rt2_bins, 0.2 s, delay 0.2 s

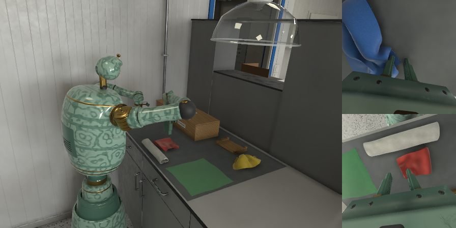R 371 -227 1042, -1 0 -100, 23 97 0, 39. L 484 255 916, 1 3 -100, -35 -94 -3, 26. Base. Camera -532 -1219 1644, 64 69 -34, 74 -67 5

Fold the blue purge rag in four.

0 128 128 128 128 128 128 164 128 128 128 128 128 128 209 128 128 128
